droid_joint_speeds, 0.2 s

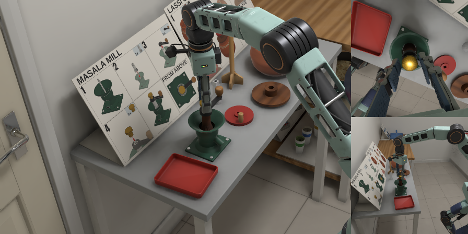R joints -4 41 -15 68 10 72 -66, 630 -48 177, 0 -1 -100, 83 -56 1, 41. Torso joints 328. Camera -358 805 1202, 62 -46 -64, -65 -75 -9

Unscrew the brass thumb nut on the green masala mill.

[-0.33, 0.06, -0.57, 0.01, 0.39, 0.05, 1.86, 0.70, -0.002]
